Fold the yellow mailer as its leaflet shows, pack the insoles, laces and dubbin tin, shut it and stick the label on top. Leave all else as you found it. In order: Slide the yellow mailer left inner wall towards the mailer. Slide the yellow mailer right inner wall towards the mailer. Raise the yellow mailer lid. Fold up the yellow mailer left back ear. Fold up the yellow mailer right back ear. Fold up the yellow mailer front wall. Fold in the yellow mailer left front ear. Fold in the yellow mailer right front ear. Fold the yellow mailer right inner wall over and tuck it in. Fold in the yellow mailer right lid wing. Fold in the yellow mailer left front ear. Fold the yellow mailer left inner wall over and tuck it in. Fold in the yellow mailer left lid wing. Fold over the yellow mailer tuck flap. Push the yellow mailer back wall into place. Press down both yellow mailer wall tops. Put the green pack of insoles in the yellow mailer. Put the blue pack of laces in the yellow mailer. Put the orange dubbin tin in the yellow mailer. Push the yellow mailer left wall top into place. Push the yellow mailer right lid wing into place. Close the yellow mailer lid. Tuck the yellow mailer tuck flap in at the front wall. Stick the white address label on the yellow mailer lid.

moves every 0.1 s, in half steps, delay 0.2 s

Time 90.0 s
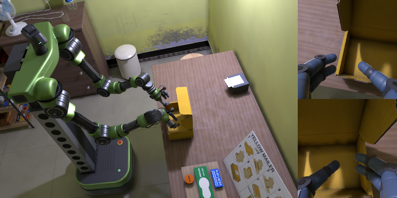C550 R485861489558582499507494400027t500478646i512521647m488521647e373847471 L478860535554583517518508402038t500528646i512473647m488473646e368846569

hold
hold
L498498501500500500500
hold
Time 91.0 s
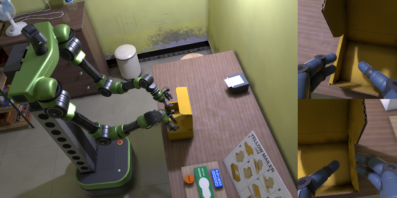C550 R485860488556582497507492401027t500478646i512521647m488521647e374846471 L479861535554582516517508402038t500528646i512473647m488473646e370845568

hold
hold
R490520503500506500500 L499520503500506500500
R482540505500510500500 L501542506500510500500
R482550505500510500500 L499552507500510500500
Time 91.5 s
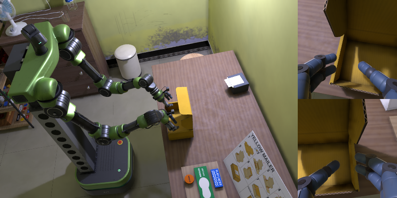C550 R485860488557582497507492401027t500478646i512521647m488521647e374846471 L479860535554582516517508402038t500528646i512473647m488473646e369846569

R488544502 L498546505
R494538501 L498538501
R497534502 L498534501
R498524501 L498522501
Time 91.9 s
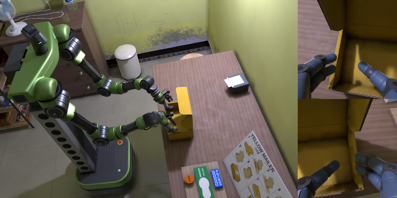C550 R482868488556583494502492400027t500478646i512521647m488521647e369848471 L479869536555582514512508401038t500528646i512473647m488473646e367847570

Rm500501501
hold
Lm500499502
Rm500502503 L497520499
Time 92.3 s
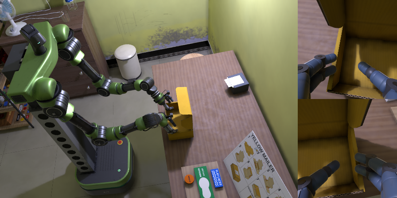C550 R482870488557582494501491400026t500478646i512521647m488520645e369848471 L479870536556582514512509401038t500528646i512473647m488474645e367846570

R497516502 L497514499497500502500t500505500i500496500m500493503
R497508502 L497490499t500513500i500487500m500483503
R498498501 L495464507t500521500i500479500m500471502
R498482501m500503503 L482450538495498496500t500518500i500481500m500467500
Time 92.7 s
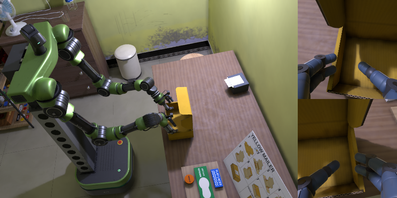C550 R482869488557582494502491400026t500478646i512521647m488520646e369848471 L479870536556582514512509401046t500533646i512469647m488471646e367847570

R497466499 L465450572495498487500m500485499
R494450501 L437476609497504483500m500499499
R488442502m500499499 L417498631502512483500m500506500
R475442505m500498498 L405514642506520483500
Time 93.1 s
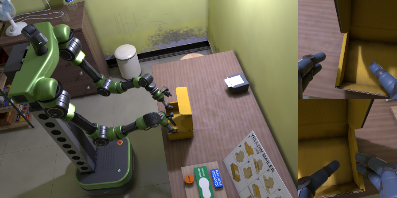C550 R482865488556583494502492400028t500478646i512521647m488523649e370848471 L475863546560579512512506401085t500550646i512451647m488445647e360850574

R463442504 L400524641512524484500m500503500
R455444505 L398530637512518484500
R452444504 L399532634508506486500
R455450505 L397536631499492487500
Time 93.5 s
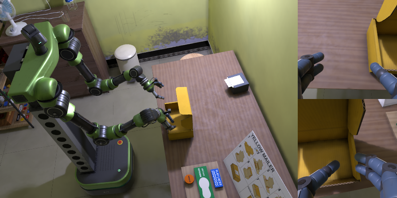C550 R477855489556582494502492400027t500478646i512521647m488521647e369848472 L458866570569572508501510401084t500551646i512450647m488449647e338854581

R461458504 L397538624491482489500
R470466503 L406536598482482489500
R478474501 L424528572479486491500
R487484501 L452516541484492493500
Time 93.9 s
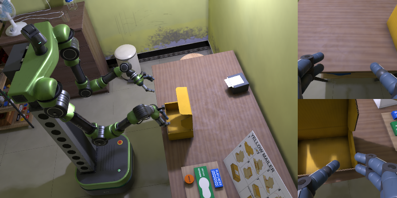C550 R471848490556582494502492400027t500478646i512521647m488521647e368849472 L442871590573568510506507400084t500551646i512450647m488450647e319853576

hold
L493502504
L498502501500498500500
hold
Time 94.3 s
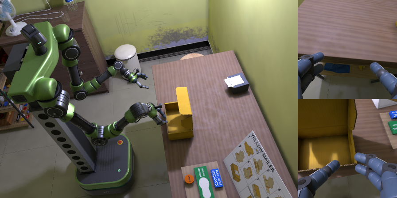C550 R468846490556583494502492400027t500478646i512521647m488521647e368849472 L435874597575565507511498401084t500551646i512450647m488450647e315852572

hold
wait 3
R499500498 L497502499
hold
hold
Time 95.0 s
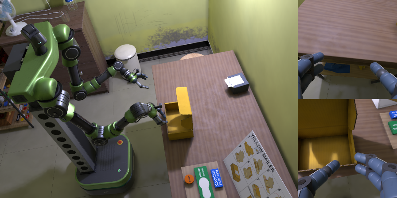C550 R469846490556583494502492400027t500478646i512521647m488521647e368849472 L435874597575566508511498401084t500551646i512450647m488450647e315852572

hold
L498498501
R497492499 L498492501
R497482499e500484500 L498482501e503484501
R498468501e500468500 L500468500e503468501
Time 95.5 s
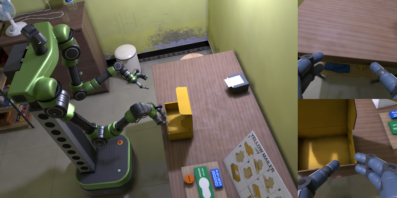C550 R469846490556583494502492400027t500478646i512521647m488521647e368849472 L434874597575566508511498401084t500551646i512450647m488450647e314852572

R498454501e498454501 L499454498e501454502
R498444501e503448501 L497444499e503450501
R497436499e507446501 L497436499e504450503
R497438499e505446502 L498440501e504450503
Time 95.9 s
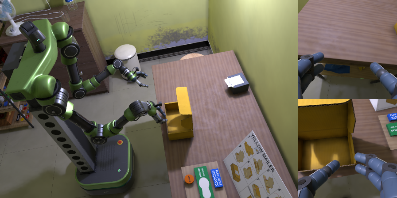C550 R469839490556582494502492400027t500478646i512521647m488521647e368842472 L435867597575566508511498401084t500551646i512450647m488450647e315845572

R497444499e503448501 L500444500e504450503
R497448499e500448500 L498448501e503450501
R497448499e500448500 L497448499e501450502
R497450499e500450500 L497450499e501450502
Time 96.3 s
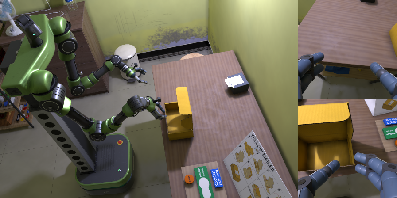C550 R469827490556582494502492400027t500478646i512521647m488521647e369833472 L435856597575566508511498401084t500551646i512450647m488450647e315836572

R498450501e500450500 L497448499e501450502
R498452501e500450500 L497450499e501450502
R498450501e500450500 L498450501e503450501
R497450499e500450500 L498450501e503450501
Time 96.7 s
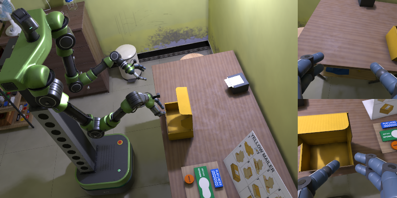C550 R469820490556583494502492400027t500478646i512521647m488521647e369824472 L435848597575566508511498401084t500551646i512450647m488450647e315828572

R497450499e500450500 L498450501e503450501
R497448499e500450500 L497448499e501450502
R497448499e500450500 L497450499e501450502
R497448499e500450500 L497450499e501450502
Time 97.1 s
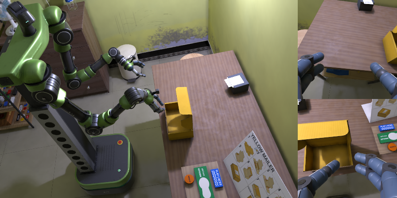C550 R469811490556583494502492400027t500478646i512521647m488521647e368815472 L435839597575566508511498401084t500551646i512450647m488450647e315819572

R497450499e500450500 L499450498e503450501
R500454500e498450501 L499454498e501450502
R500464500e493454499 L498462501e500450500
R498476501e494468501 L498476501e500466500
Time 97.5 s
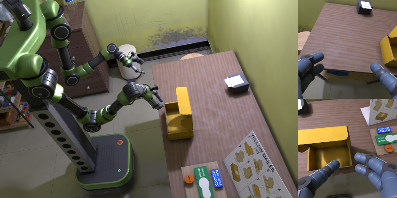C550 R469802490556583494502492400027t500478646i512521647m488521647e368807472 L435831597575566508511498401084t500551646i512450647m488450647e315810572

hold
hold
L497498499
hold
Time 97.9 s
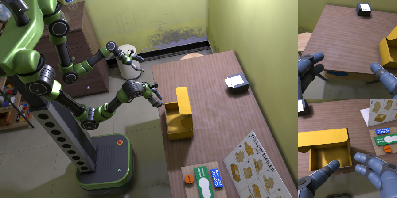C550 R468800490556583494502492400027t500478646i512521647m488521647e367803472 L435828597575566508511498401084t500551646i512450647m488450647e315806572

hold
hold
R497498499 B503499503
B511498511
B522495523
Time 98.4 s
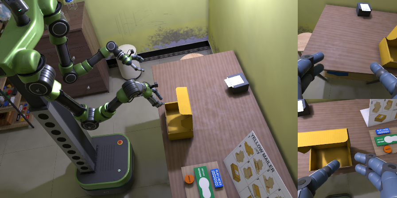C550 R469800490556582495502492400027t500478646i512521647m488521647e368803472 L434828597575565508512498401084t500551646i512450647m488450647e315806572

B533493534
B543491543
B551491550
B555490555
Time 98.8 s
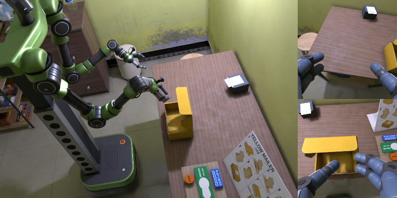C550 R483799502557582500511492401027t500478646i512521647m488521647e385803475 L439828606574565515521498402084t500551646i512450647m488450647e323806570

B555490556
B553491554
B548492549
B540493542
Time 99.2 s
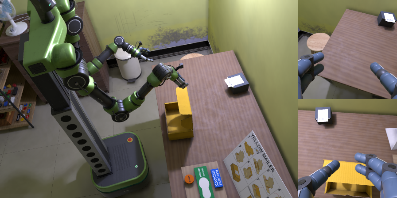C550 R512800530555583510528492404027t500478646i512521647m488521647e415803484 L450828624570566527538499407084t500551646i512450647m488450647e339806568

B530494532
B519496520
hold
hold
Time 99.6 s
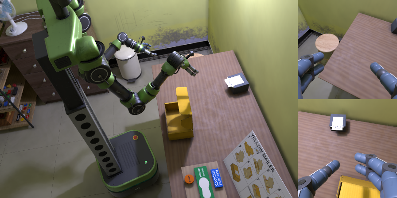C550 R522800545555583514536492407027t500478646i512521647m488521647e432803493 L453829633568566533545498411084t500551646i512450647m488450647e348806568

hold
hold
hold
hold
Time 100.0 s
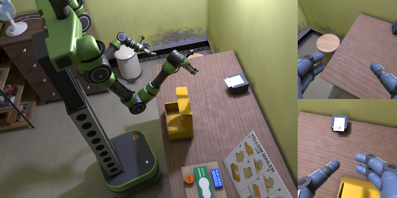C550 R520799544555582514536492407027t500478646i512521647m488521647e432803493 L451828633568565533545498411084t500551646i512450647m488450647e348806568

hold
hold
hold
R508510477499510503500t500495500i500505500m500505500
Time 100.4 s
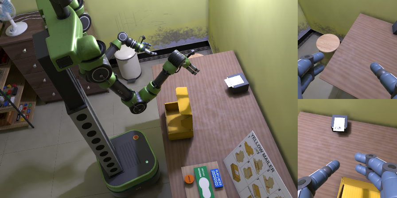C550 R522800545555583514536492407027t500478646i512521647m488521647e433803493 L453828633568566533545498411084t500551646i512450647m488450647e348806568

R525528454499522507500t500487500i500513500m500513500
R546552422498538513500t500479500i500521500m500521500
R553568397498548517500t500475500i500525500m500525500
R552576379501554518500t500479500i500521500m500521500
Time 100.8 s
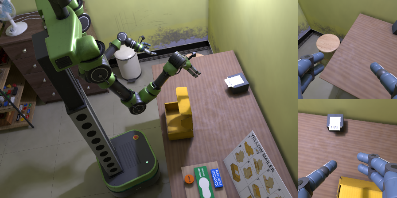C550 R526806536552585506522493403057t500462646i512536647m488536647e433803491 L452828633568566533545498411084t500551646i512450647m488450647e348806568

R544580370503556517500 L499498498
R533582367503554514500t500495499
R525582365502554512500
R518582364504552511500
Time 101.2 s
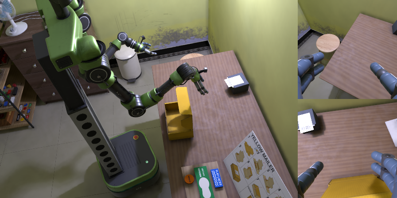C550 R534818516543590493494495400090t500446646i512552647m488552647e432804486 L453828633568566533545498411084t500551646i512450647m488450647e348806568

R513582362504552511500
R504582360505552509500
R499580359506552506500
R491576356504550503500
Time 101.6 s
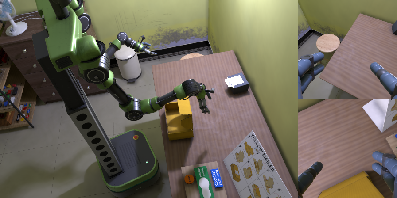C550 R536835489531593483460497408090t500446645i512553647m488553647e429805482 L453828633568566533545498411084t500551646i512450647m488450647e348806568

R485574357504550503500
R479570356500550500500
R476568355500550500500
R474566354499548498500
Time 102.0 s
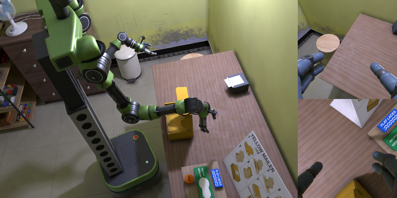C550 R535846466524594478437498422090t500446645i512553647m488553647e425805478 L453828633568566533545498411084t500551646i512450647m488450647e348806568

R472564355499548498500
R469562355498546497500
R467558354496546497500
R466556352496546497500
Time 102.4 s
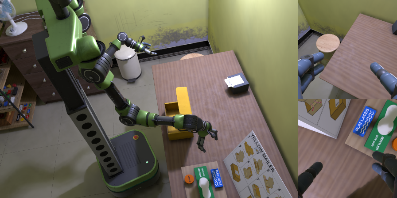C550 R530858441517594472418499443090t500446645i512553647m488553647e424806474 L453828633568566533545498411084t500551646i512450647m488450647e348806568

R466554352498546497500
R468552353498546497500
R470546356499544498500
R475536377499536498500
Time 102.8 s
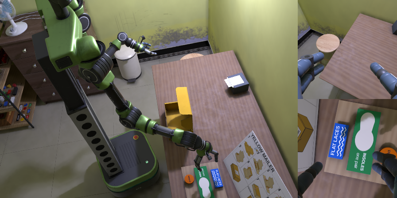C550 R524869415510594468405500468090t500446645i512553647m488553647e427804468 L453828633568566533545498411084t500551646i512450647m488450647e348806568

R481524405499528498500
R488512445
hold
R497498495
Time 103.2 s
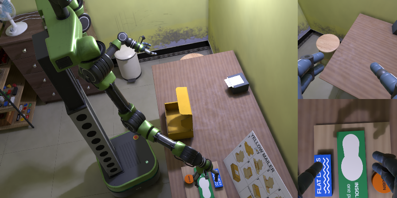C550 R521874396505594467401500487090t500446645i512553647m488553647e432802461 L453828633568566533545499411084t500551646i512450647m488450647e348806568

hold
hold
hold
hold
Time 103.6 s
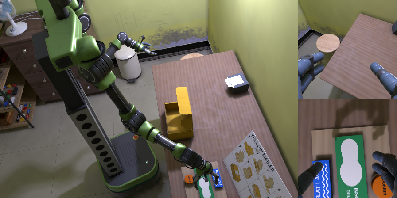C550 R520874396505594466401500487090t500446645i512553647m488553647e432802461 L453828633568566533545499411084t500551646i512450647m488450647e348806568

R498496501
R499496503
R497496504500502500500
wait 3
R494520490
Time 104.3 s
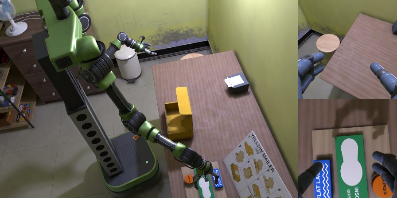C550 R520874396504594466401500488090t500446645i512553647m488553647e432802461 L453828633568566533545499411084t500551646i512450647m488450647e348806568

R493542479
R492554473
R494552476
R496546481
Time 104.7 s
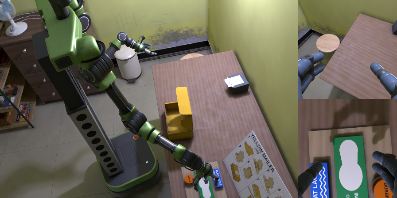C550 R520880393504594466401500488090t500446645i512553647m488553647e434800459 L453828633568566533545499411084t500551646i512450647m488450647e348806568

R499540487
R500526491
hold
hold
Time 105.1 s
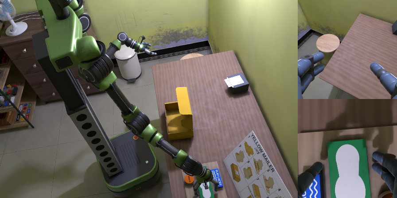C550 R520888390504594466401500488090t500446645i512553647m488553647e438798454 L453828633568566533545499411084t500551646i512450647m488450647e348806568

hold
hold
Rt500505500i500496500m500496500
hold
Rt500506500i500496500m500495500
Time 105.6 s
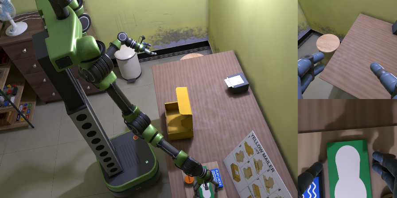C550 R520888390504594466401500488089t500447645i512552647m488553647e439797454 L453828633568566533545499411084t500551646i512450647m488450647e348806568

Rt500506500i500496500m500495500
Rt500505500i500496500m500495500
Rt500505500i500495500m500494500
Rt500505500i500495500
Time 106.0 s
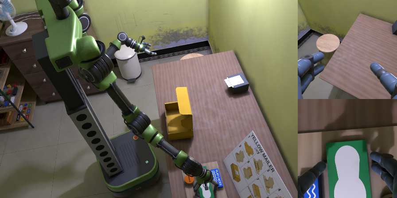C550 R520888390504594466401500488078t500454645i512547647m488551646e439797454 L453828633568566533545499411084t500551646i512450647m488450647e348806568

Rt500505500i500495500m500494500
Rt500500501i500500499m500494501
Rt500499500m500494501
Rm500494501
Rm500495500
Ri500500501
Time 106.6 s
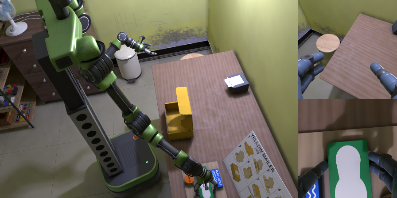C550 R520888390504594466401500488072t500456645i512544646m488546646e439797454 L453828633568566533545499411084t500551646i512450647m488450647e348806568

Rm500495500
Rt500504500i500496500m500497500
Rt500510499i500491500m500492500
Rt500516498i500487499m500487500
Rt500516498i500487499m500486499
R498496501t500516498i500486499m500484499
R498472501t500516498
R499446503498498501500m500484499
R505422509491482512500i500491500
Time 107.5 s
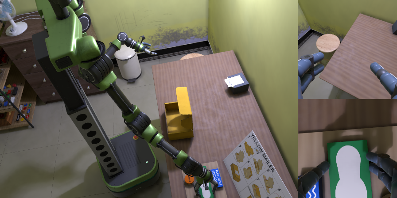C550 R520887390504594466401500488066t500459645i512539646m488545647e438798455 L453828633568566533545499411084t500551646i512450647m488450647e348806568

R508412518481462524500
R511410528470440540500
R509412532462426551500
R503414535457420558500
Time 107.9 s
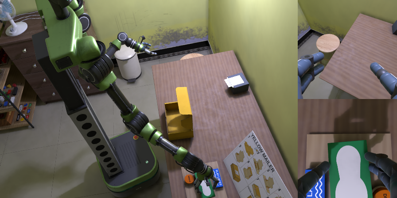C550 R521875392501592460404490475066t500460645i512539647m488545647e435800459 L453828633568566533545499411084t500551646i512450647m488450647e348806568

R497414536454420562500
R490414535454420565500
R486416537454422565500
R483420539455422567500
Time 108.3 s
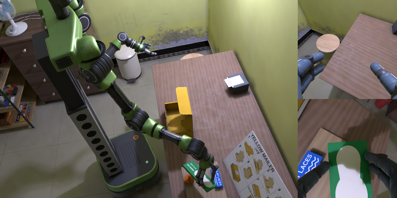C550 R521858398497575434441445441066t500460645i512539647m488545647e436801464 L453828633568566533545499411084t500551646i512450647m488450647e348806568

R482426542456422568500
R484432545456420568500
R484440550458420569500
R489446554460420568500
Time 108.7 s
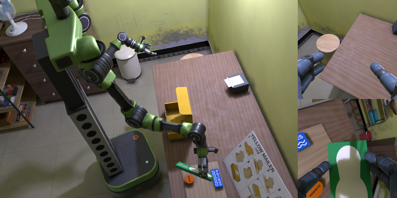C550 R519846403506557418490418443066t500460645i512539647m488545647e433803470 L453828633568566533545499411084t500551646i512450647m488450647e348806568

R494448558462420567500
R503448563462418567500
R510444568461418565500
R519432574458420565500
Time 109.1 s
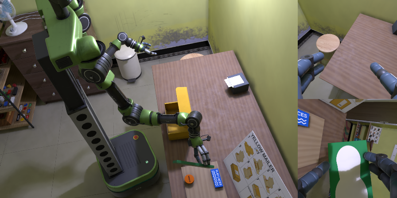C550 R519835414532542415552418479065t500460645i512539647m488545647e426805476 L453828633568566533545499411084t500551646i512450647m488450647e348806568

R524416580457422563500
R531394584455426559500
R530378586453432556500
R523364583456444548500
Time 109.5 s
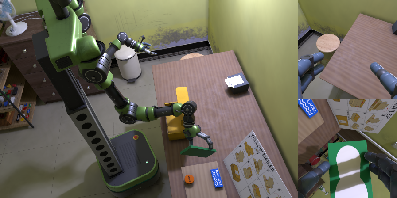C550 R523823426553539425577440523065t500460645i512539647m488545647e422806480 L453828633568566533545499411084t500551646i512450647m488450647e348806568

R515356581458456540500
R503354576460466531500
R494352575463474528500
R479352573468478525500
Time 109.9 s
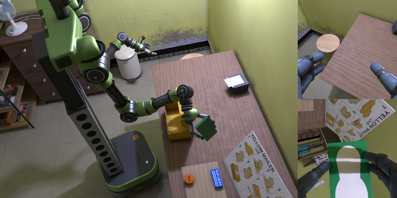C550 R527797442567537435574477563065t500460645i512539647m488545647e424806483 L453828633568566533545499411084t500551646i512450647m488450647e348806568

R465354572471482523500
R447360573474484524500
R433368576477486524500
R416382579479482532500
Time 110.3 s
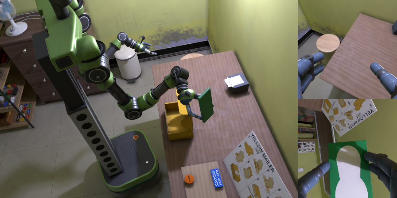C550 R522771455569536437567501574065t500460645i512539647m488545647e429804487 L453828633568566533545499411084t500551646i512450647m488450647e348806568

R403402584479478541500
R400436588475466558500
R408472590468454570500
R433514585461444579500
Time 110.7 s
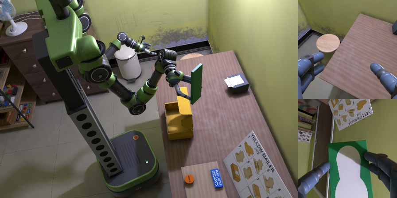C550 R509755468568542440557521580065t500460645i512539647m488545647e432803495 L453828633568566533545499411084t500551646i512450647m488450647e348806568

R462548576454438578500
R489582570449434577500
R504604564449432572500
R511626560451432568500
